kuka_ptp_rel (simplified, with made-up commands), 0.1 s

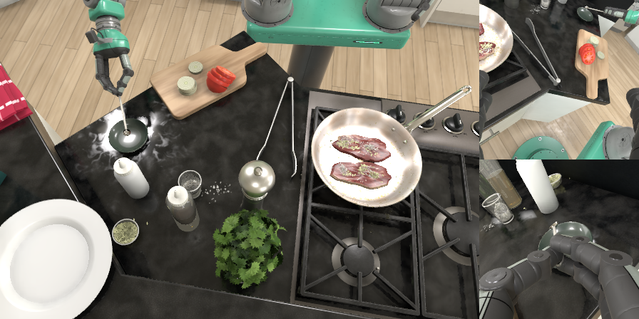R joints 68 9 -3 28 87 22 -27, 540 -606 1015, 89 18 -42, 6 -96 -28, 0, tips 0 -5 144, 12 0 145, -12 3 146. L joints -1 -9 21 31 3 17 61, 385 39 1229, 37 -70 -61, -69 -64 32, 126, tips 0 75 145, 12 -74 147, -12 -74 147. Camera 1065 -289 1756, -42 0 -91, -4 100 2

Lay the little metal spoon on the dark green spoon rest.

R: GRIP(0.1)
